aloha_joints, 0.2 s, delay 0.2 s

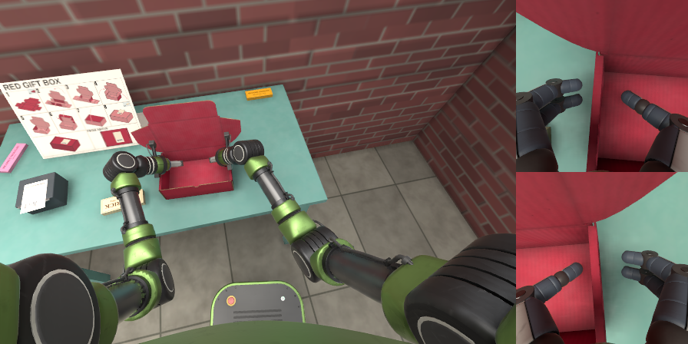R joints -28 18 78 30 -58 92, 629 86 51, 53 2 -85, 11 -99 5, 50, tips 0 -34 131, 12 33 132, -12 33 132. L joints 22 7 93 44 -84 63, 602 338 51, 52 11 -85, 11 -99 -6, 50, tips 0 34 131, 12 -33 132, -12 -33 132. Torso joints 672. Base. Camera 101 -1 841, 50 -2 -86, -4 -100 0
[0.390, 0.121, 1.616, 0.772, -1.459, 1.091, 0.40, 0.000, 0.034, 0.131, 0.012, -0.033, 0.132, -0.012, -0.033, 0.132, -0.489, 0.308, 1.364, 0.516, -1.012, 1.601, 0.40, 0.000, -0.034, 0.131, 0.012, 0.033, 0.132, -0.012, 0.033, 0.132, 0.672, 0.000, 0.000, 0.000]

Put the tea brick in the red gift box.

[0.390, 0.121, 1.626, 0.771, -1.466, 1.098, 0.40, 0.000, 0.034, 0.131, 0.012, -0.033, 0.132, -0.012, -0.033, 0.132, -0.490, 0.308, 1.372, 0.513, -1.019, 1.607, 0.40, 0.000, -0.035, 0.132, 0.012, 0.033, 0.132, -0.012, 0.033, 0.132, 0.715, 0.000, 0.000, 0.000]
